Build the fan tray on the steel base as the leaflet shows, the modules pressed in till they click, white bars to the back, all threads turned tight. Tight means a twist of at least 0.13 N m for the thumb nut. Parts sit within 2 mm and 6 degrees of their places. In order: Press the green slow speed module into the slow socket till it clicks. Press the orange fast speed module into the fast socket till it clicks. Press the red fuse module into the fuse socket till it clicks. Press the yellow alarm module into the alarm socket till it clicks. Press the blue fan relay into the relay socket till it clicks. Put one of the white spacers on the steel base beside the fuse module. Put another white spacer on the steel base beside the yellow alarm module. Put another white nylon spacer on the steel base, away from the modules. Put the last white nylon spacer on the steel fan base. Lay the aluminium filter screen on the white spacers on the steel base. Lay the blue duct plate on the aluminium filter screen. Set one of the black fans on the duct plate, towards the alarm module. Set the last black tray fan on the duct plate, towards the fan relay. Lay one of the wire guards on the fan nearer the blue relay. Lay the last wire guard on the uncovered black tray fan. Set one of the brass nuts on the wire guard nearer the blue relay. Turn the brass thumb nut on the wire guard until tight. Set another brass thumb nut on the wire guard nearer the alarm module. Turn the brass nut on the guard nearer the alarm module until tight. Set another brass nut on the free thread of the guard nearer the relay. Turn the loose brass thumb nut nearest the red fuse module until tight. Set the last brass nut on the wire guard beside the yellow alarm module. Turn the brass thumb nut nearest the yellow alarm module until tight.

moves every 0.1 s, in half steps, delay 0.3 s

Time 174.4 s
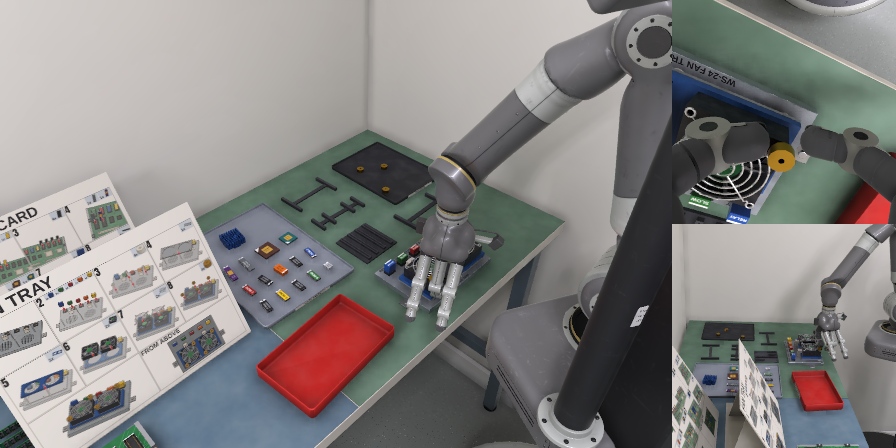C539 R551704452500600500460500409019t500479657i530624657m500521660r470624657e596558408

R487500542m500495498e476506518
R482500514m500491497
R474500475m500489496
R483500457m500495498
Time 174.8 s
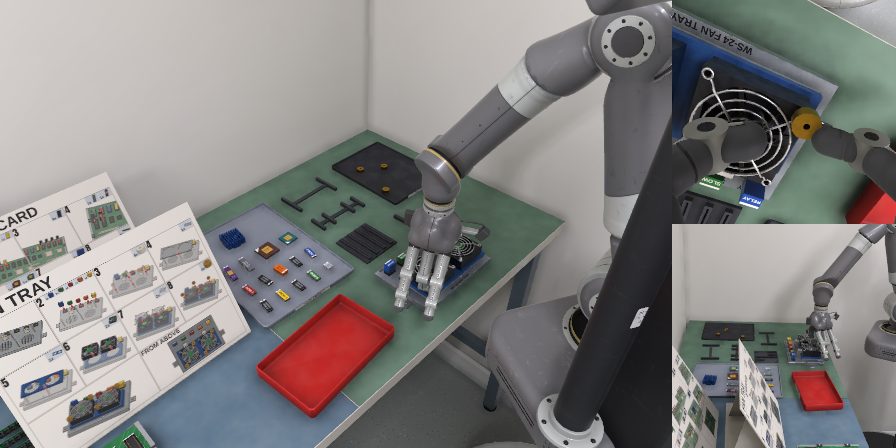C539 R545704459500600500460500409030t500477658i530624657m500530663r470624657e592560413

R502500457m500500499
R524500467m500502501
R532498475
R527502462
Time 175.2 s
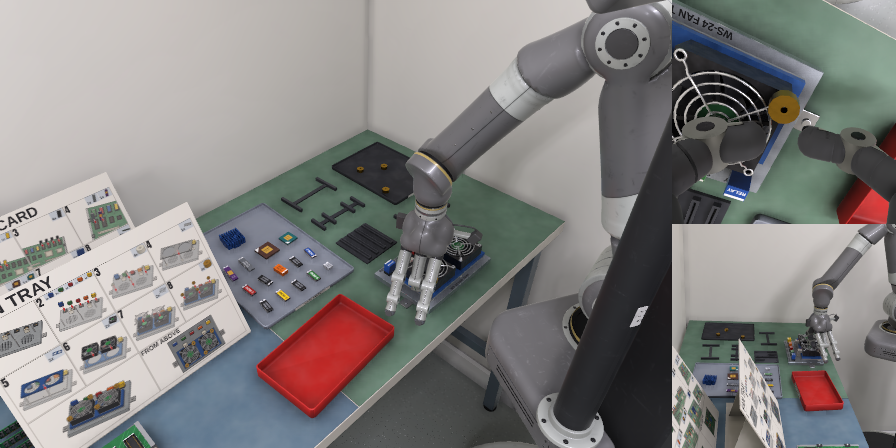C539 R542704454500600500459500409020t500476658i530624657m500519659r470624657e589560412

R514502456t500505498
R520504481t500509497
R525506516t500513496
R515504543
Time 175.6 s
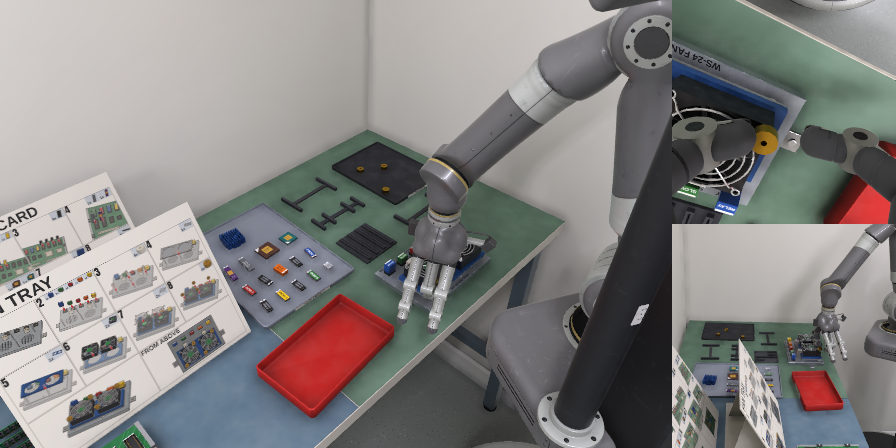C539 R547703449499600501459501409030t500468660i530624657m500521660r470624657e595558408

R498500546t500501500
R478500532t500498501
R469500523
R477498535
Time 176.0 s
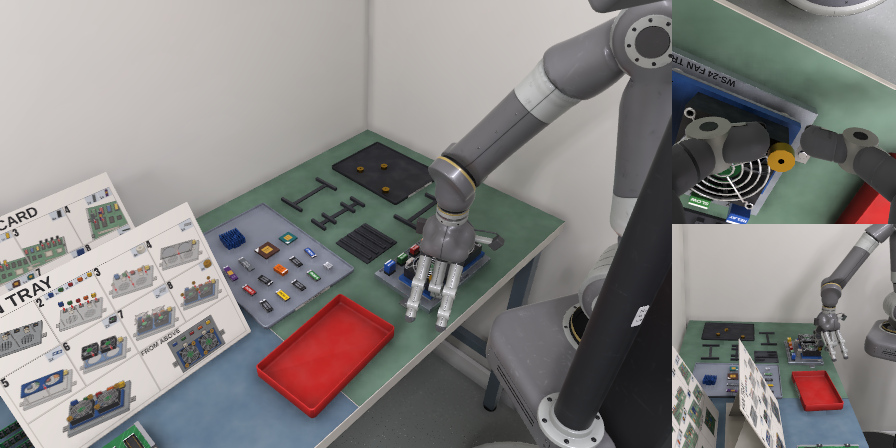C539 R551704452500600500460500409019t500479657i530624657m500521660r470624657e596558408

R487500542m500494498
R480500515m500491497
R473500477m500489496
R484498455m500495498
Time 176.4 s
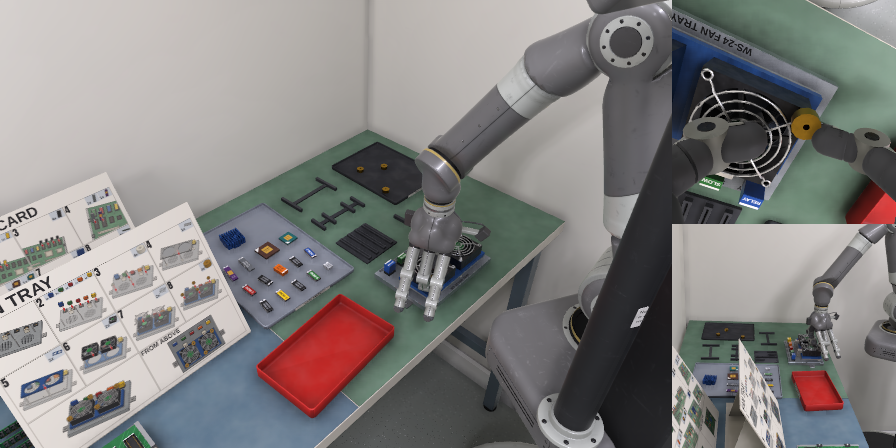C539 R545704459500600500460500408030t500477658i530624657m500530663r470624657e591560412

R503500455m500500499
R523500469m500502501
R531500477
R527502462
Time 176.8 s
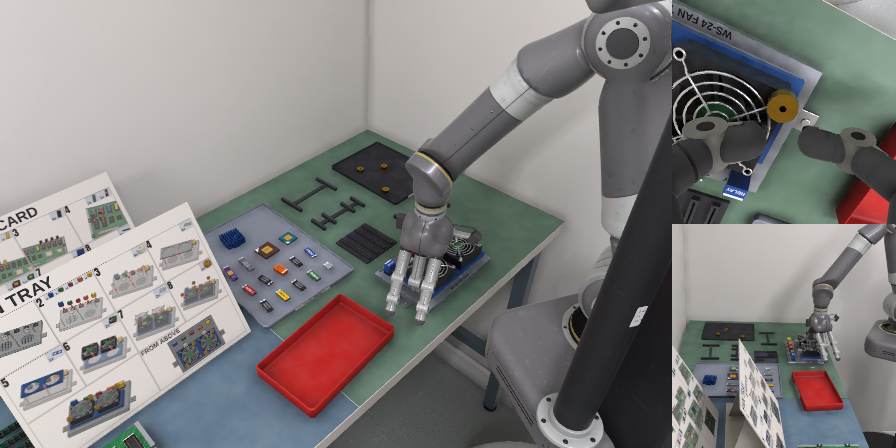C539 R542704454500600500459500409020t500476658i530624657m500519659r470624657e589560412

R517502455t500505498
R520504481t500509497
R525504516t500512496
R515502543t500508497
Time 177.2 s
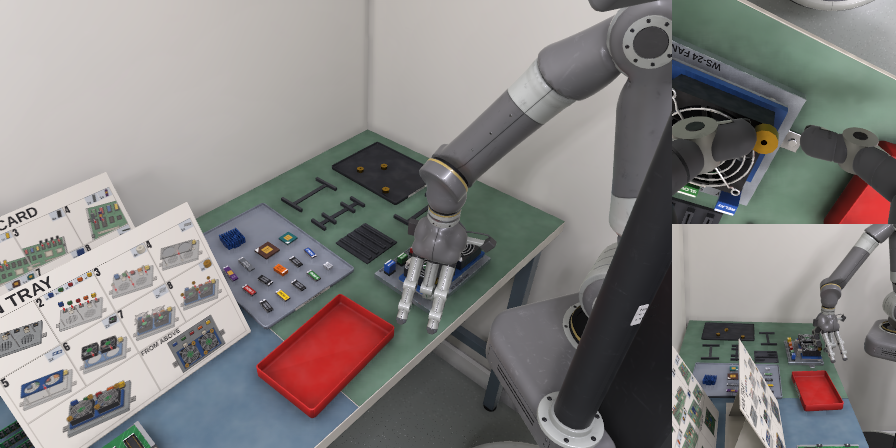C539 R547703449499600501459501409030t500468661i530624657m500521660r470624657e595558408

R498500546t500501500
R478500532t500498501
R469500523
R475500535
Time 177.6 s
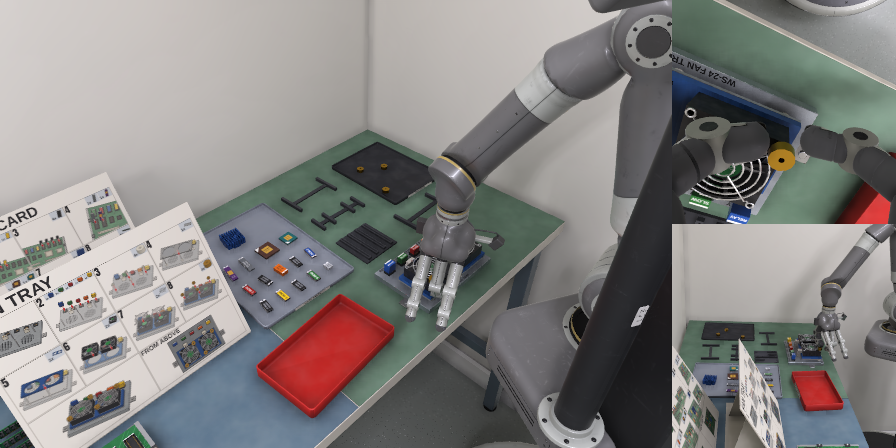C539 R551704452500600500460500409019t500479657i530624657m500521660r470624657e596558408

R487500542m500494498
R482502516m500491497
R473502478m500490496
R477498474m500496498
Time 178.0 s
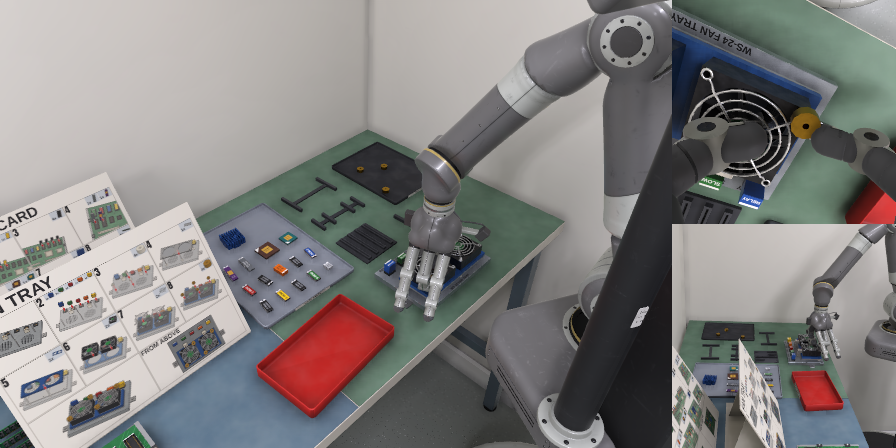C539 R546704457500600500460500408028t500477658i530624657m500528662r470624657e591560413

Rm500500501
Rm500502501
hold
R500500496
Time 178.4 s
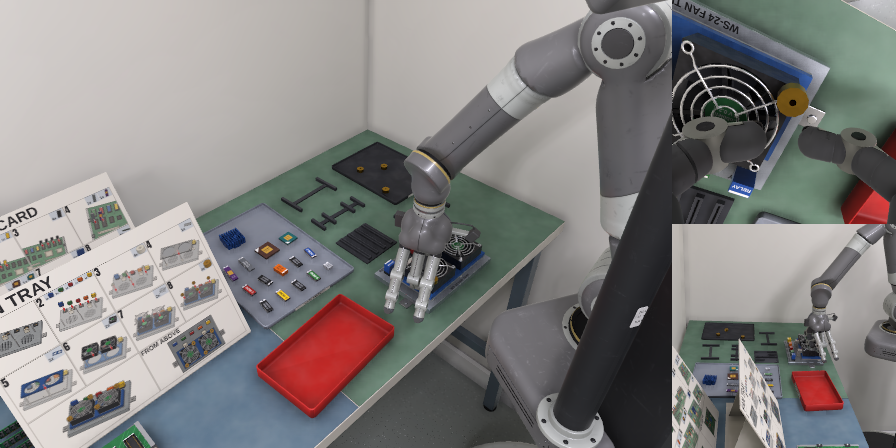C539 R541704457500600500459500409020t500476658i530624657m500519659r470624657e589560414

R505502480
R513502467
R524500467
R531498477
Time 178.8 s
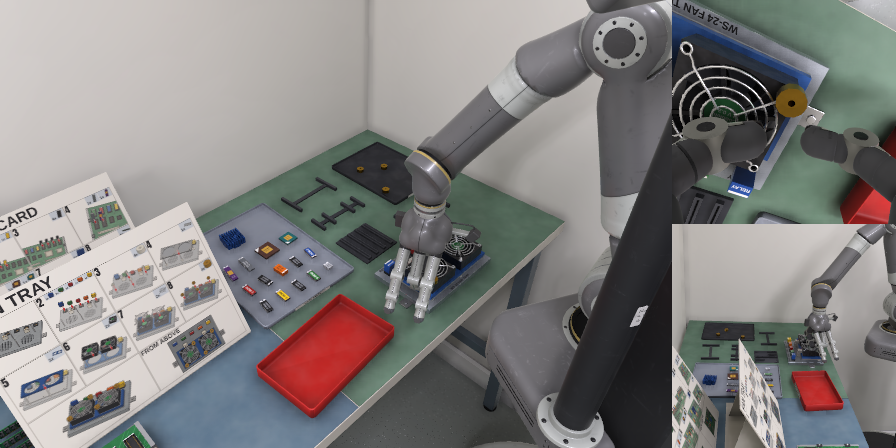C539 R541704456500600500459500409021t500476658i530624657m500521660r470624657e589560413

R526502464
R517502455t500505498
R520504481
R525506518t500512496
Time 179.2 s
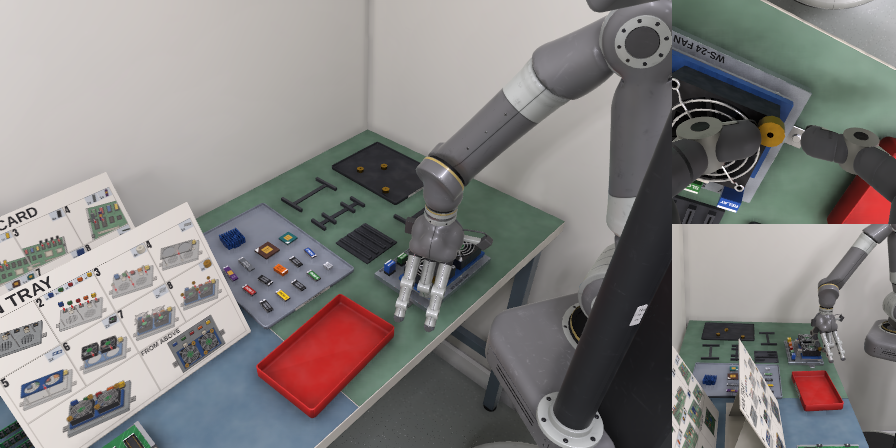C539 R545704451500600501460500408025t500473659i530624657m500521660r470624657e593559409

R517502543
R498500546t500501500
R477500531t500498501
R467500522
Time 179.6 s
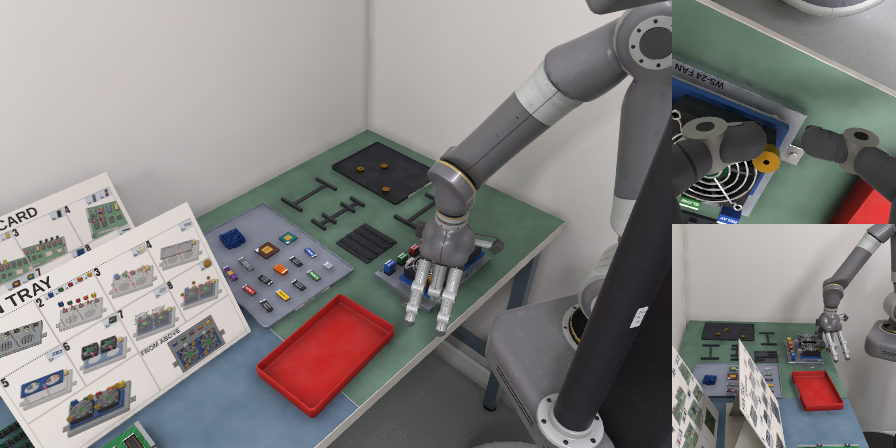C539 R551704450500600500460500409021t500477657i530624657m500521660r470624657e596558407

R474500536
R487502542m500495499e477508516
R482502516m500491498
R473500477m500488497
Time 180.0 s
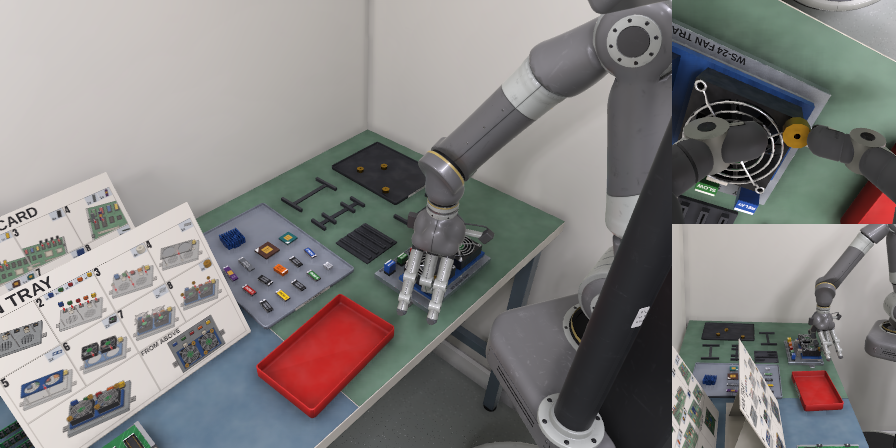C539 R546704456500600500460500408027t500477658i530624657m500527661r470624657e592559412

R485498457m500495498
R503500455m500500499
R522500466m500502500
R531498477m500502501
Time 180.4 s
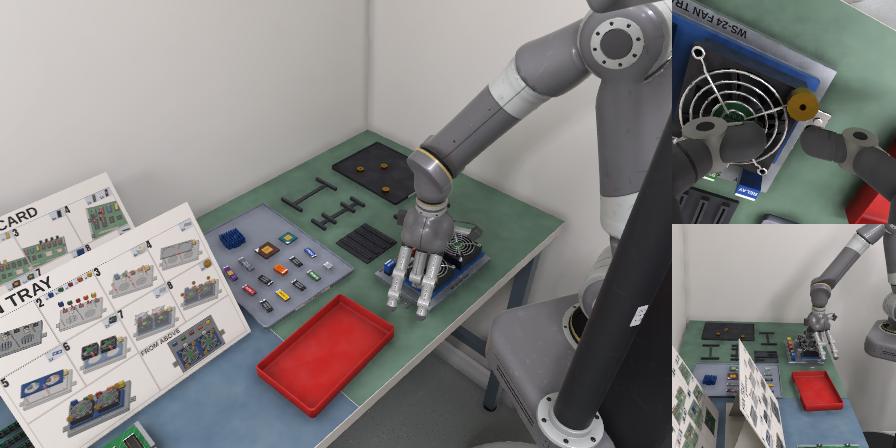C539 R542704457500600500459500409020t500476658i530624657m500520660r470624657e589560413

R526502464
R517502455t500504498
R520506481t500508497
R525506518t500512496
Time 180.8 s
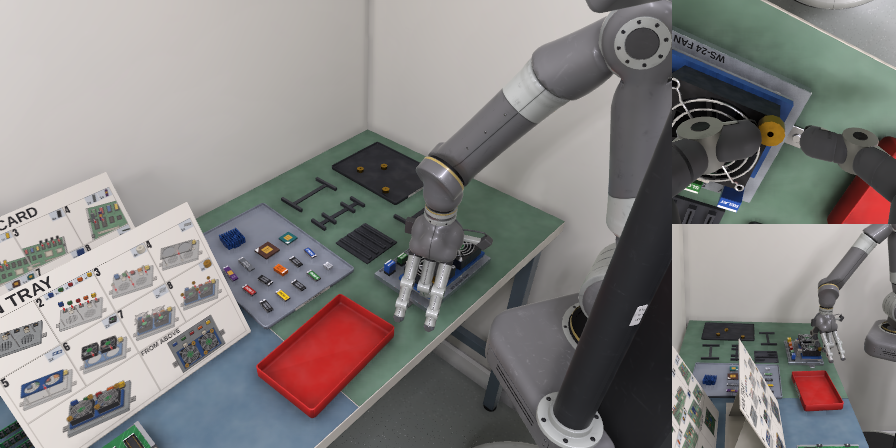C539 R546704451500600501460500409026t500472659i530624657m500521660r470624657e593559409

R517502543
R499500544t500501500
R477500531
R467500524t500498501
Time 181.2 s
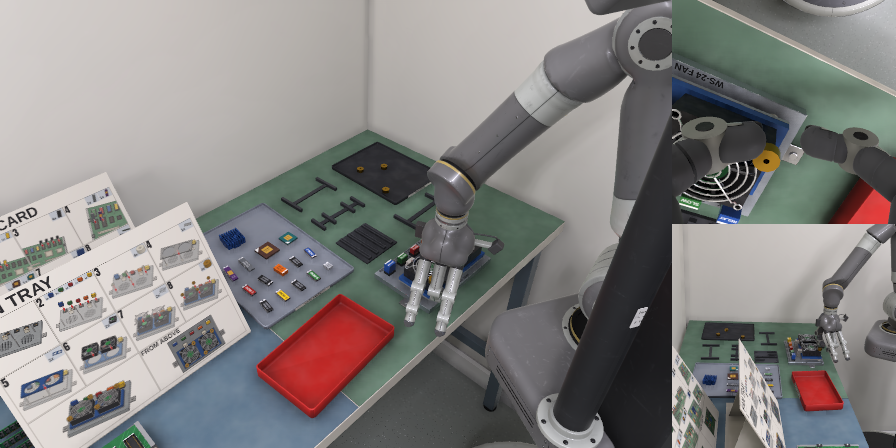C539 R551704450500600500460500409021t500477657i530624657m500521660r470624657e596558407

R477498535
R487500542m500494498
R482500516m500490497
R474502481m500488496
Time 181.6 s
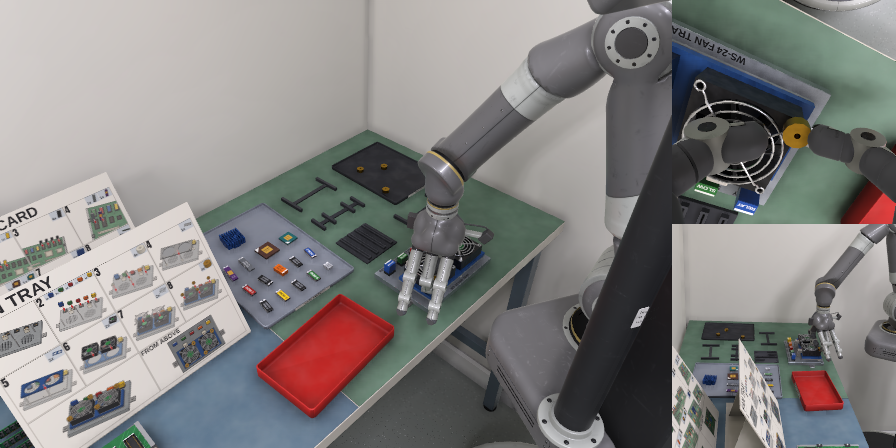C539 R547704455500600500460500408026t500477658i530624657m500526662r470624657e592559411

R488500464m500495498
R512500470t500503500m500496500
R524502482m500496501
R522502490t500504500m500496501
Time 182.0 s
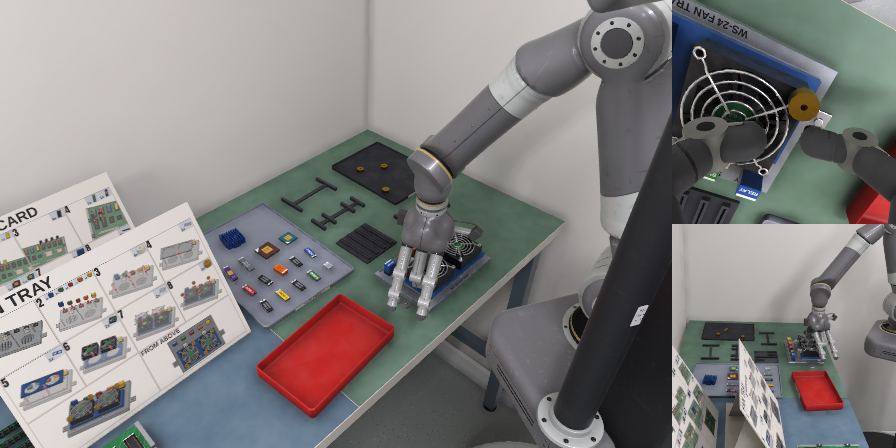C539 R542704457500600500459500409020t500476658i530624657m500520659r470624657e589560413

R511502494t500504500m500500501
R505502498t500499500m500499500
Rt500506496i500497503m500487493r500497503
Rt500514491i500493506m500475484r500493506
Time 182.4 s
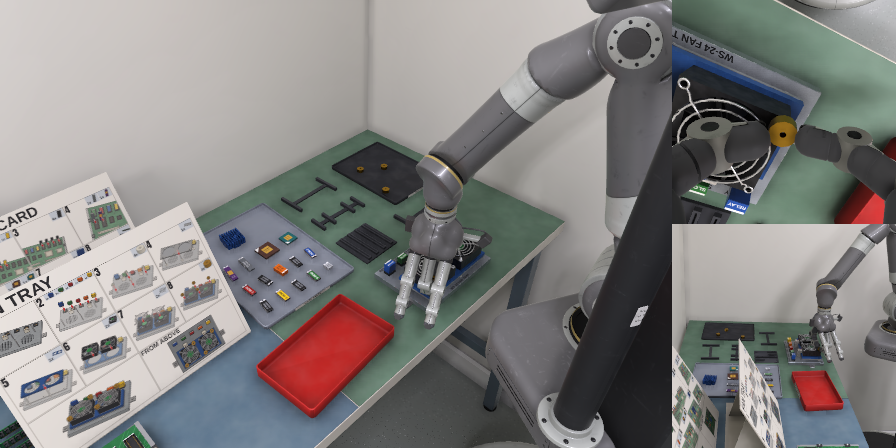C539 R546705453500600500460500409015t500479658i530624657m500517661r470624657e592559411

Rt500520488i500493506m500468477r500493506
Ri500492506r500492506
Rt500520488i500492506m500468478r500492506
Ri500492506r500492506
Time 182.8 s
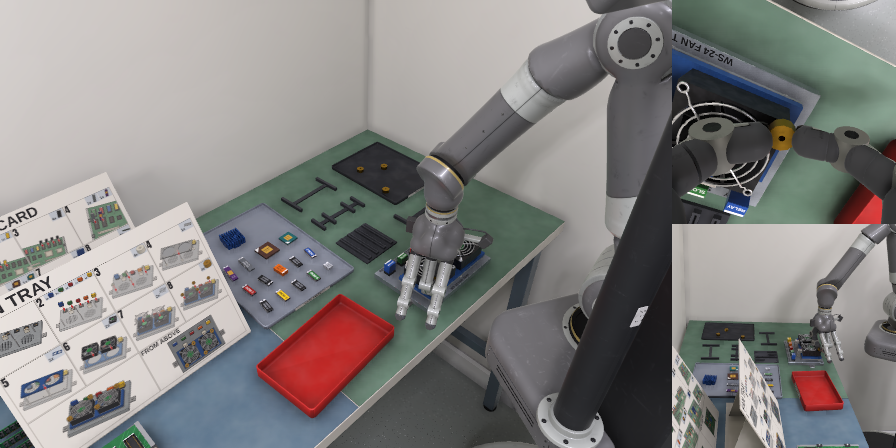C539 R546705453500600500460500409012t500480657i530620661m500515659r470620661e592559410

Ri500492505r500492505
Ri500492505m500468477r500492505
R500502500500506500500i500492505r500493504
R500502500500528500500i500492505r500492504
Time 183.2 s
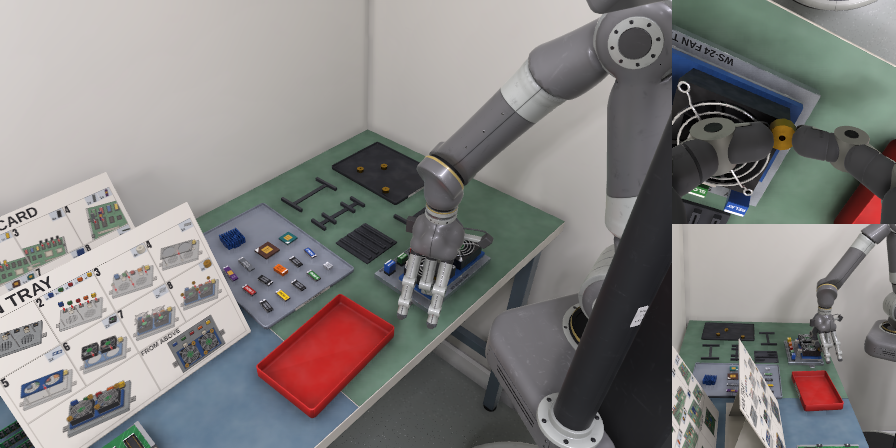C539 R546705453500600500460500408011t500481657i530611668m500515660r470611668e592559410

R500502500500552500500i500493504
R499502502500570500500r500494503
R499502502500580500500r500494503
R499502502500582500500
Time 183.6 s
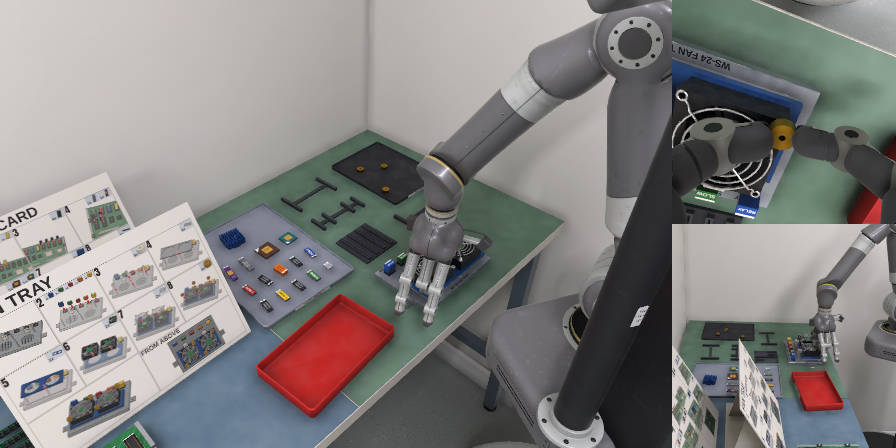C539 R546705453500600500447500415011t500481657i530602674m500515660r470601673e592559410

R499502502499582502500
R501502503499584502500i500498500
R499502502500584500500
R499500502500582500500i500498501
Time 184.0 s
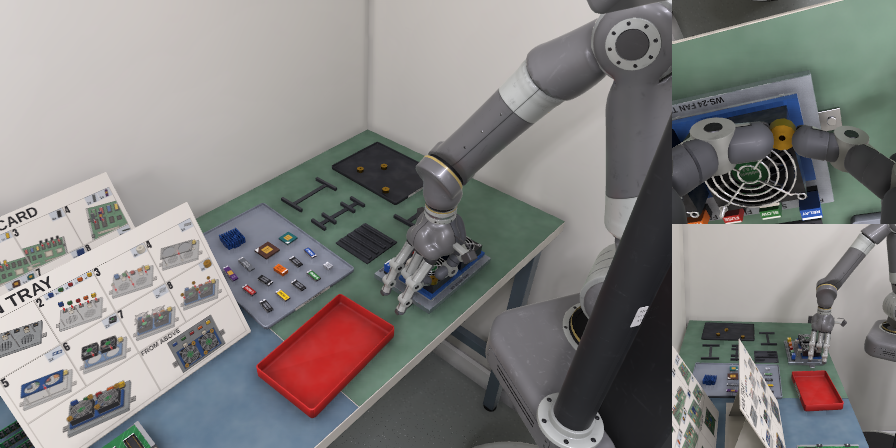C539 R546705453500600500412500453011t500481657i530599675m500515660r470596676e591559410

R499500502500580500500
R501502503500570500500
R500502500500554500500
R500502500500538500500
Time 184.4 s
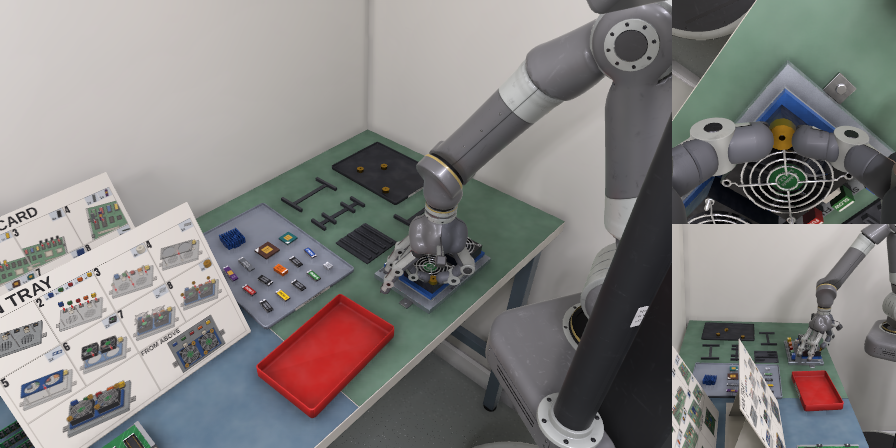C539 R546705453500600500403500523011t500481657i530597676m500515660r470595676e591559410

R500502500500526500500
R500502500502518501500
R500502500502512501500
R500502500500506500500
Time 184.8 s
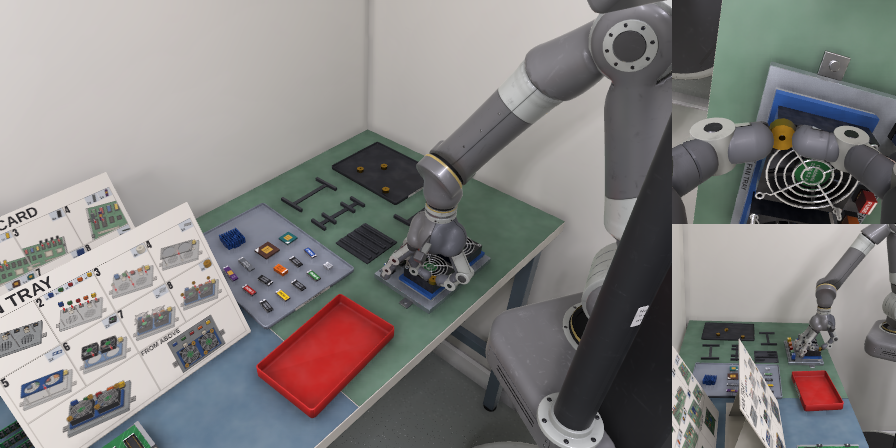C539 R546705454500600500416500555011t500481657i530596676m500515660r470595676e590559409

hold
hold
R500500500t500510495m500482490
R500498500t500500499m500499500
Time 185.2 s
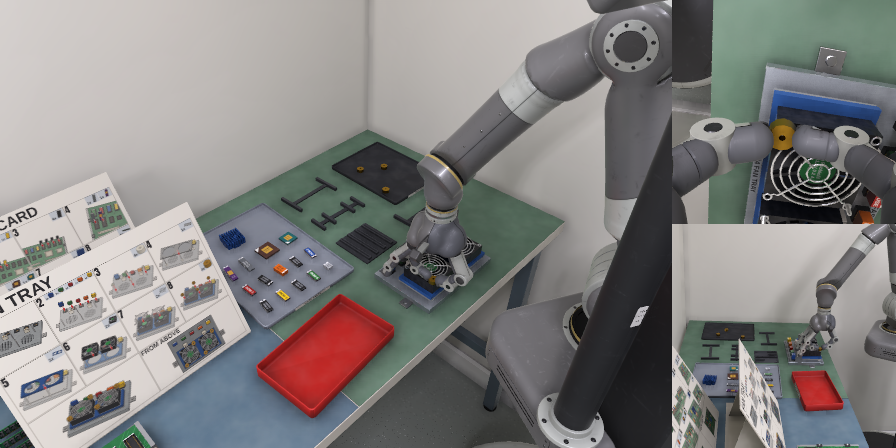C539 R546705454500600500422500563011t500481657i530596676m500515660r470595676e590559409

Rt500498500m500501500
Rt500497500m500503500
Rt500496500m500503499
R500500500500494500500t500496500m500503500
R498500499500460500500i500502499m500503500r500502499
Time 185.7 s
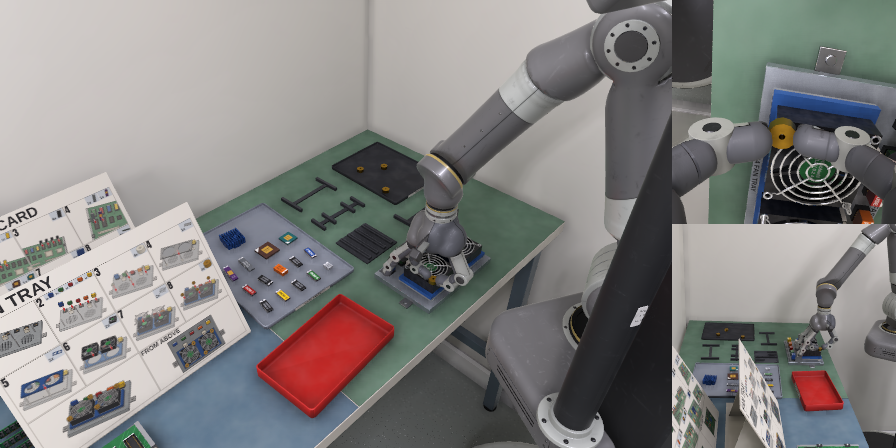C539 R546704454500600500422500563014t500480658i530596676m500517661r470595676e591559409

R498500499500422500500t500499500i500515492r500516492e496500498
R500500500500408500500i500517490r500520488
R501500498500406500500i500516490r500520487
R503500499500406500500i500513491r500511491
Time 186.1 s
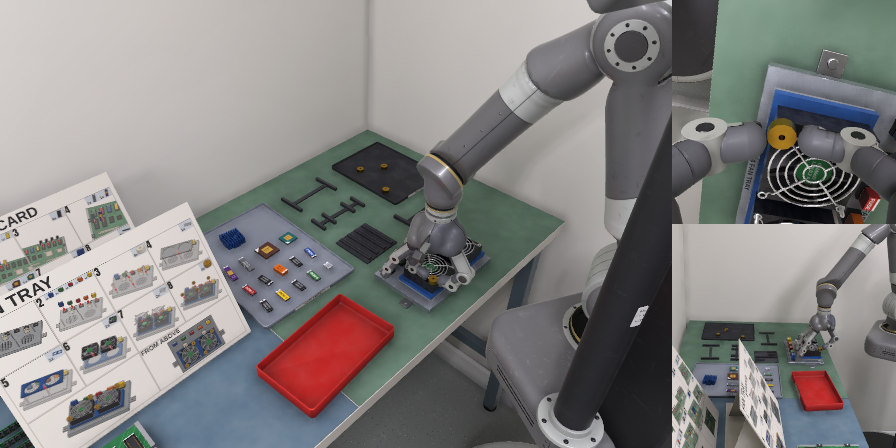C539 R546704454500600500418500558020t500476657i530596676m500520660r470595676e591559409

R500500500500406500500t500501501i500512490r500510492
R500500500500406500500i500509493
R501500498500406500500t500501500r500504496
R501500498500408500500r500505496
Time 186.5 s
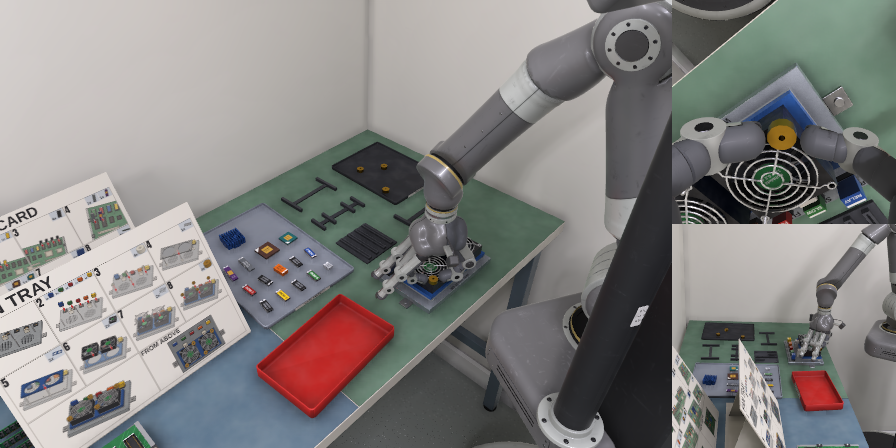C539 R546705453500600500402500482022t500475657i530615665m500521660r470615665e591559409

R500500500500414500500t500504500i500501499m500495500r500506495
R500502500500448500500t500505500
R502502501500484500500m500494500
R500502500500498500500t500499500m500494500r500502498
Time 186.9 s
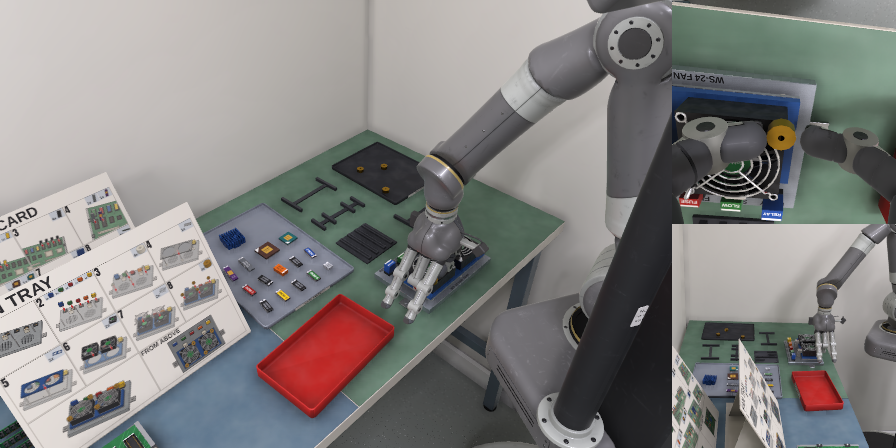C539 R546705453500600500439500421021t500476658i530624657m500521660r470618663e592559410

Rt500506496i500497503m500488493r500499501
Rt500514491i500493506m500477484r500495504
Rt500520487i500493506m500469476r500493506
Rt500519488i500492506m500470478r500493506
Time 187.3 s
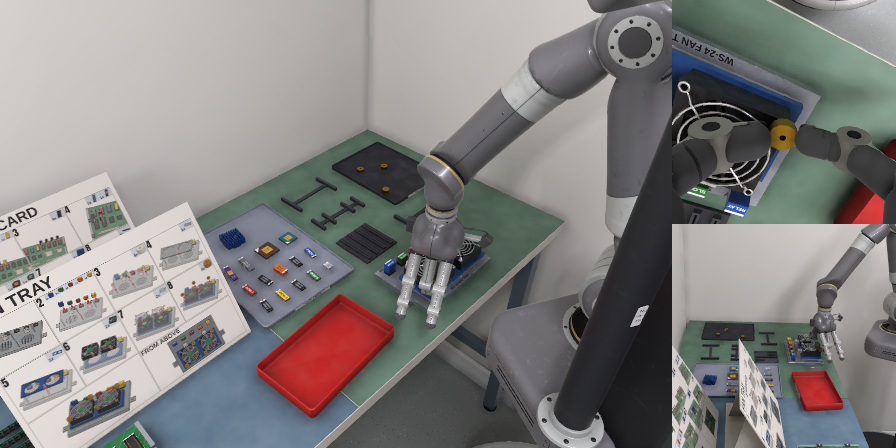C539 R546705453500600500460500408015t500479658i530625657m500517661r470624657e592559411

Rt500521488i500492506m500469478r500492506
Ri500492506r500492506
Ri500492505r500492506
Rt500520488i500492505m500468477r500492505
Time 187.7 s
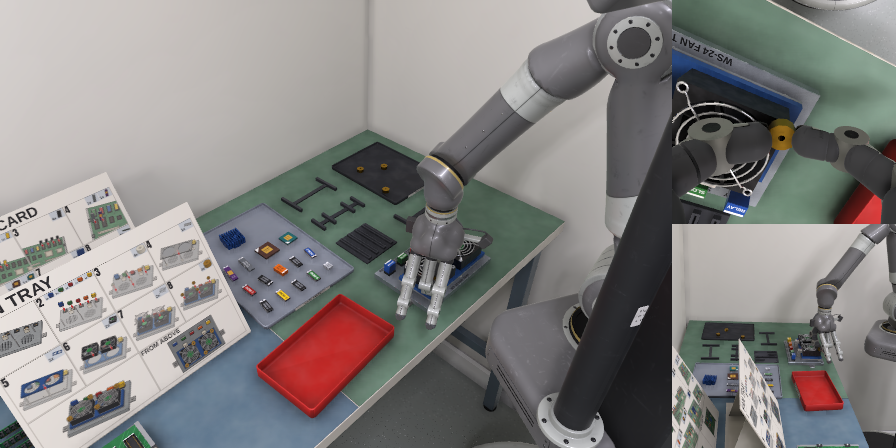C539 R546705453500600500459500409012t500480657i530618662m500515660r470619662e592559411

Ri500492505r500495503
R500500500500504500500i500492505
R500500500500526500500i500494503r500496502
R500502500500552500500
